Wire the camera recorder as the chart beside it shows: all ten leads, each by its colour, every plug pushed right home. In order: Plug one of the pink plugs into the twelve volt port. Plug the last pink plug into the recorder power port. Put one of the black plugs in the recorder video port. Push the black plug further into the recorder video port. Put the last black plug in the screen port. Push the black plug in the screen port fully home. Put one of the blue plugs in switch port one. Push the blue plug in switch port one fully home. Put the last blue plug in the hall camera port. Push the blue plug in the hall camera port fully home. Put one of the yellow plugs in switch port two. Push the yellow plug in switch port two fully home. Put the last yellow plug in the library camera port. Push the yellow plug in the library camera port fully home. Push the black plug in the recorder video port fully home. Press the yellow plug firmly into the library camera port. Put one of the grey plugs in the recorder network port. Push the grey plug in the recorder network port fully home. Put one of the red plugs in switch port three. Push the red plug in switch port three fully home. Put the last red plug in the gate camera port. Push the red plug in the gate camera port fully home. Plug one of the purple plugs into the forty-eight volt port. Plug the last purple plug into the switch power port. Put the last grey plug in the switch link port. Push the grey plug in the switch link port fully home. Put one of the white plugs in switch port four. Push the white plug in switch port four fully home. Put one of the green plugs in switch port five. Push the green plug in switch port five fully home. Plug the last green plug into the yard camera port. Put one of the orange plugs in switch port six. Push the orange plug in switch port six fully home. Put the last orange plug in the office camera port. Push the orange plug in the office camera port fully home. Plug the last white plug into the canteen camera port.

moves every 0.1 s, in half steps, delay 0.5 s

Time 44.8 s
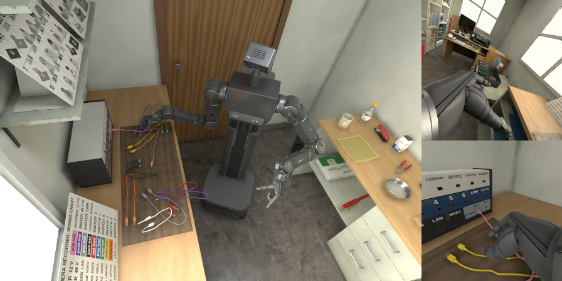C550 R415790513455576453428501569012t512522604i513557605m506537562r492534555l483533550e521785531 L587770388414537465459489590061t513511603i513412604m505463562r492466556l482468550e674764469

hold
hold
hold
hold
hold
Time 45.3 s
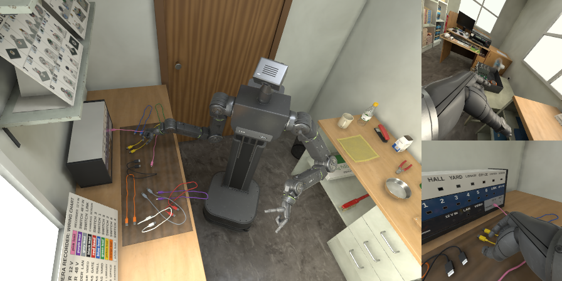C550 R422789486455576454428500570012t512522604i513557605m506537562r492534555l483533550e528785506 L593772360413537466459488591061t513511603i513412604m505463562r492466556l482468550e680764444

hold
hold
hold
R503502503500494500500e505496518
R510506501499488501500e509492541
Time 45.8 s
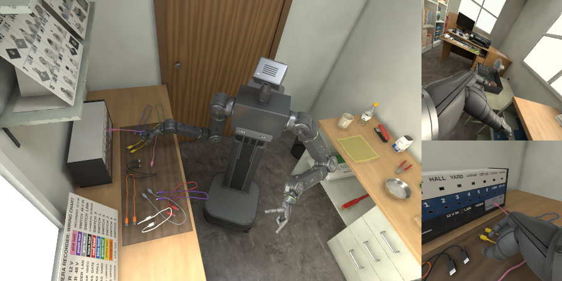C550 R422789486455576453428500569012t512522604i513557605m506537562r492534555l483533550e528785505 L593771361414537466459489591061t513511603i513412604m505463562r492466556l482468550e680764442

R517512499499476501500e517482571
R524518500496466502500e522474587
R528522501496458502500e525466595
R531526501494452503500
R534528501494450503500
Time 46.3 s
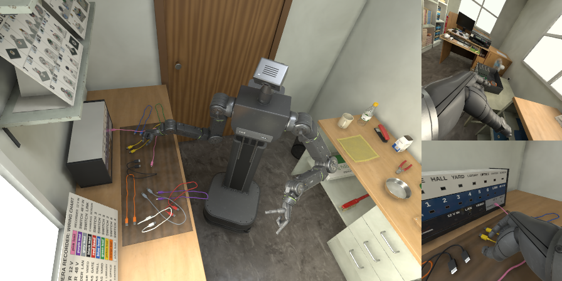C550 R422789486455576453428500569012t512522604i513557605m506537562r492534555l483533550e528785505 L593771360414537466459489591061t513511603i513412604m505463562r492466556l482468550e680764442

R534530498493450502500
R531534498493452502500
R527540500494458500500
R520552502496470502500
R513558504497480500500
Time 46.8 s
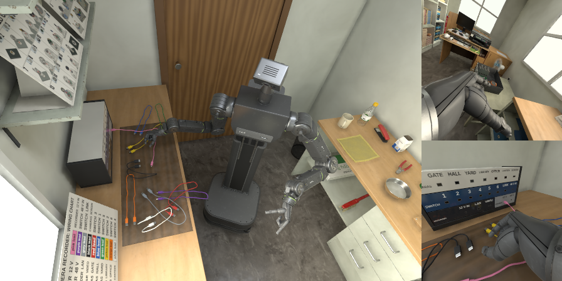C550 R427793485466575443414500551012t512522604i513557605m506537562r492534555l483533550e532780521 L593771360414537466459489591061t513511603i513412604m505463562r492466556l482468550e680764442

R507554501
R504544501
hold
R501514501
hold
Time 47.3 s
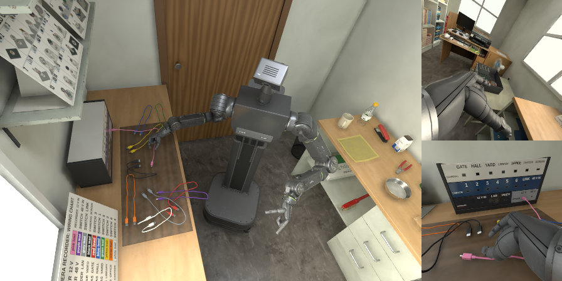C550 R433800484484572433403500523012t512522604i513557605m506537562r492534555l483533550e532771537 L593771360414537466459489591061t513511603i513412604m505463562r492466556l482468550e680764442

hold
hold
hold
hold
R497500489503496500500t501498500i500501500
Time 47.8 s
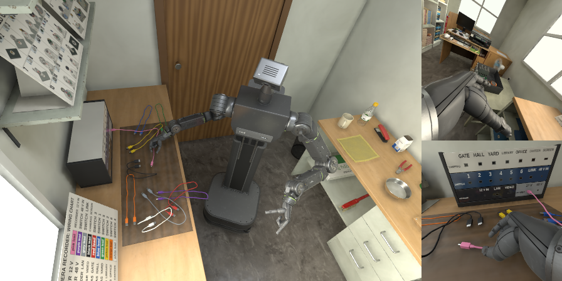C550 R434808484487572432402500518012t512522604i513557605m506537562r492534555l483533550e532769538 L593771360414537466459489591061t513511603i513412604m505463562r492466556l482468550e680764442

R494502476506492500500
R490506454510486501500
R490512437514480499500
R489516431516480501500
R491522438516482501500
R495526455510488501500e468510482
R497530470e475504491
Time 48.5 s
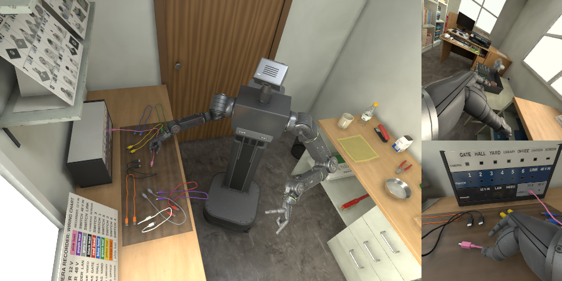C550 R434809483488573432401500517014t513521604i513558605m506537562r492534555l483533550e530770538 L593771360414537466459489591061t513511603i513412604m505463562r492466556l482468550e680764442

R499526486e482498502
R501522493e488496505
R500512497
hold
hold
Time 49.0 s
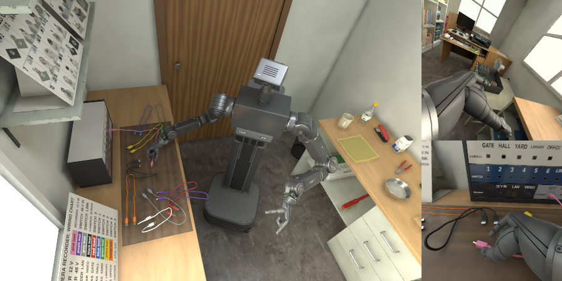C550 R432813471496579439400499505015t513520604i513558605m506537562r492534555l483533550e523773533 L593771360414537466459489591061t513511603i513412604m505463562r492466556l482468550e680764442

Rt500502500i500499500
Rt500504500i500496500
hold
Rt500504500i500496500
Ri500496500
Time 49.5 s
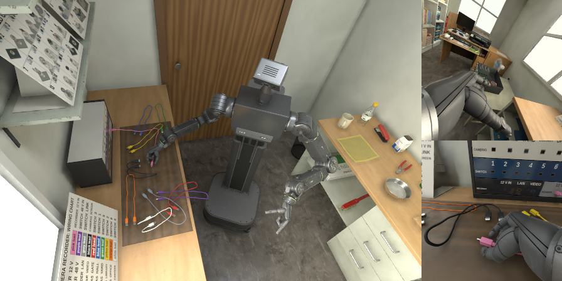C550 R432817469497579439400499504015t513520604i513558605m506537562r492534555l483533550e520772534 L593771360414537466459489591061t513511603i513412604m505463562r492466556l482468550e680764442

Rt499503500i500496500
Rt499503500i500496500
Rt500503500i501496500
Rt500504500i500496500
Rt500502499i500498499
Rt501506498i501494498m500500499r500500499l500500499
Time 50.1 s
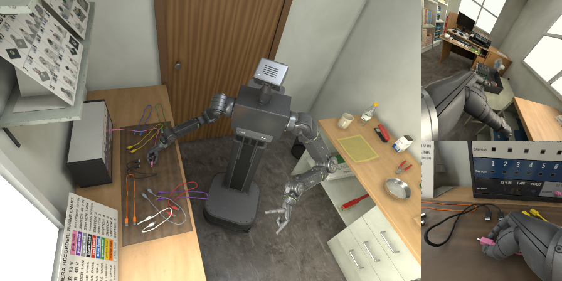C550 R432817469497579439400499504007t513526604i513552605m506537562r492534555l483533550e520772534 L593771360414537466459489591061t513511603i513412604m505463562r492466556l482468550e680764442

Rt501510497i502490496m500500497r500500497l500500498
Rt501511497i502489496
Rm500500497l500500498
Rm500500497r500500498l500500498
Rr500500498
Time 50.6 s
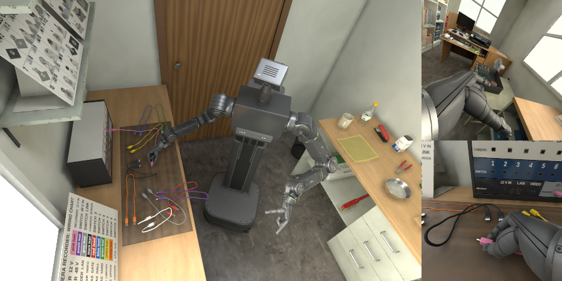C550 R432817469497579439400499504003t512528604i513549605m506537562r492534555l483533550e520772534 L593771360414537466459489591061t513511603i513412604m505463562r492466556l482468550e680764442

Rm500500497r500500498l501500498
hold
Rm500500498r500500498l500500498
R501496501t502516494i503484494m500500498
R501492501t502518493i503483492m500500498r500501498
R501482501i502482492l500501499
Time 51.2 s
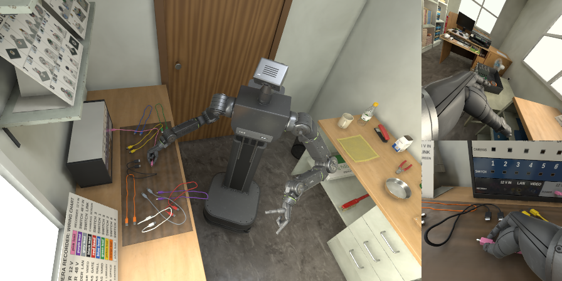C550 R432817469497579439400499504002t513529604i514549605m506537556r492534551l483533546e520772534 L593771360414537466459489591061t513511603i513412604m505463562r492466556l482468550e680764442

R499466501t504518493m500501499e495490512
R499448501r499501499l500501499e487478526
R499430501500502500500t507518493l500501499e485476529
R496424502500506500500e488484519
R490426502500514500500e497500500
R482434505499526499500
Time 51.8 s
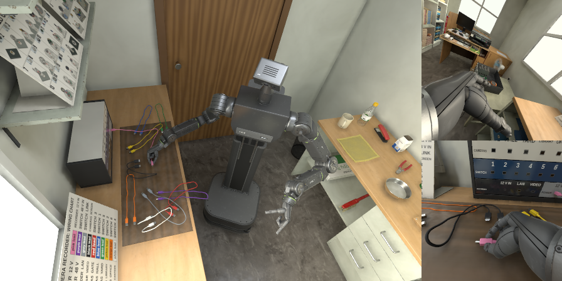C550 R432815469497579439400499504000t510530604i516548605m506537553r492534548l482534544e520772534 L593771360414537466459489591061t513511603i513412604m505463562r492466556l482468550e680764442

R473444506497538500500
R462452509497550500500
R455458511497562500500e496548421
R450462511497570500500e474534431
R444464511499576501500t501519493r500501499e458526433
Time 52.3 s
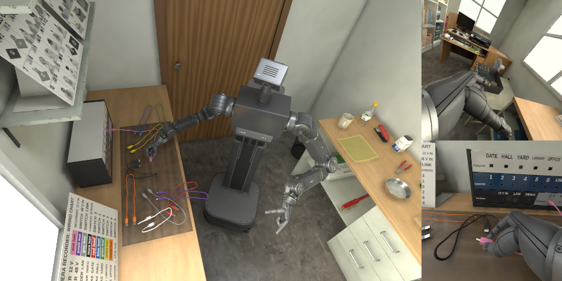C550 R431802469494579440400499508002t514529604i514548605m506538553r491535547l482535543e519770537 L593771360414537466459489591061t513511603i513412604m505463562r492466556l482468550e680764442

R441470512499578501500e453528417
R441484512499578501500e455530398
R441494512497578503500e459532375
R442502510499578504500e462524363
R444508506500574503500e463516353
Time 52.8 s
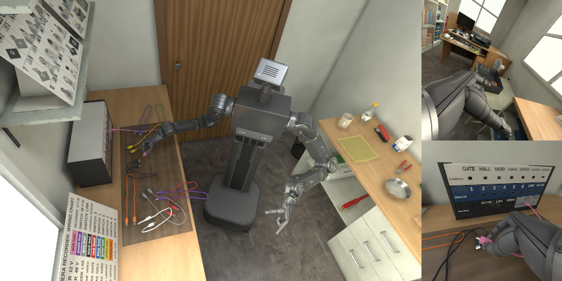C550 R424794471475579443408500540002t515529604i514548605m506538553r491535547l482535543e518777526 L593771360414537466459489591061t513511603i513412604m505463562r492466556l482468550e680764442

R445514504500566503500e461504358
R445522499500552500500e463494367
R442532496500538500500e465484380
R436542491500526500500e463476394
R431554484e455472422
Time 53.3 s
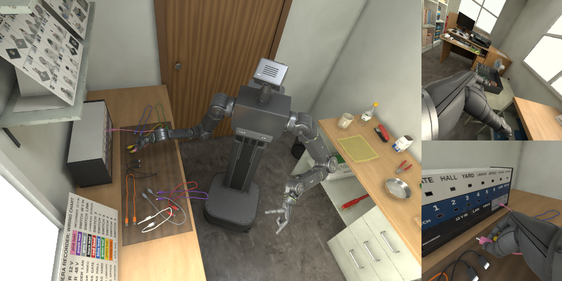C550 R409790474447577465445500584002t514529604i514548605m506538553r491536547l482535543e508783501 L593771360414537466459489591061t513511603i513412604m505463562r492466556l482468550e680764442

R431556481
R435554482
R445542486
R461530489
R477518493t501519493
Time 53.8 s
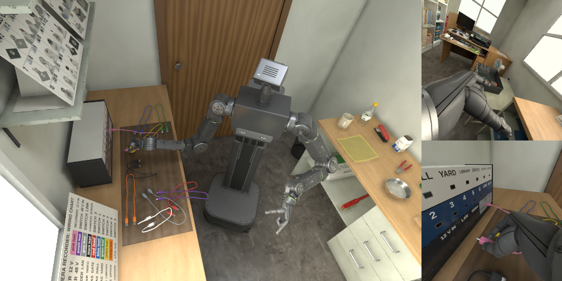C550 R398795475438577482472501596002t514529604i514548605m506538553r491536547l482535543e502781481 L593771360414537466459489591061t513511603i513412604m505463562r492466556l482468550e680764442

hold
hold
hold
hold
hold
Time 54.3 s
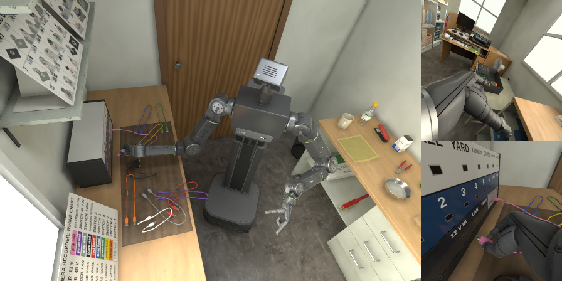C550 R386805471438577484475500597002t514529604i514548605m506538553r491536547l482535543e492776474 L593771360414537466459489591061t513511603i513412604m505463562r492466556l482468550e680764442

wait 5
R501496501
hold
hold
Rt501519492
hold
hold
R494498500503502494500
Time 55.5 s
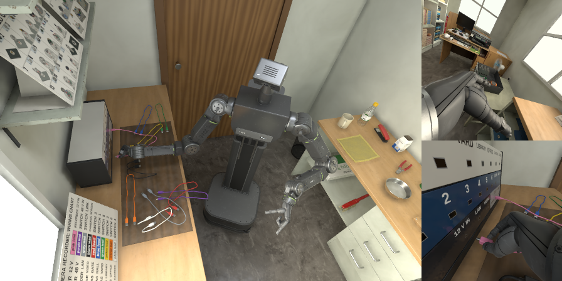C550 R385806471438577484475500597002t514529604i514548605m506538553r491536547l482535543e491775474 L593771360414537466459489591061t513511603i513412604m505463562r492466556l482468550e680764442

R487498496504504487500
R477498493506506481500
R473496492506506478500
R477496496505504483500
R483496498502502489500
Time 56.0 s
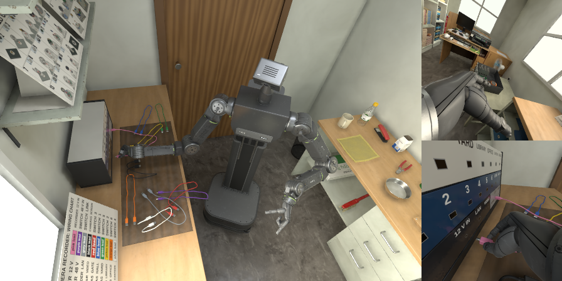C550 R385806471438577484475500597001t513529604i514548605m506538553r491536547l482535543e491775474 L593771360414537466459489591061t513511603i513412604m505463562r492466556l482468550e680764442

hold
hold
hold
hold
hold
